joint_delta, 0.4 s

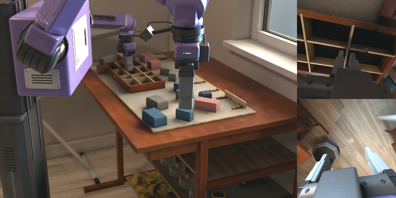R joints 151 0 -42 82 46 -90 -17, 476 -488 319, 0 0 -100, 0 -100 0, 94. L joints 104 139 68 127 -75 -101 -130, 211 543 43, 4 1 -100, -47 88 0, 16. Torso joints 683. Base. Camera 476 -1411 679, -8 92 -37, 100 9 -1

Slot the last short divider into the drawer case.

R498500501498500500502500 L448377592525598457759500 B500500500
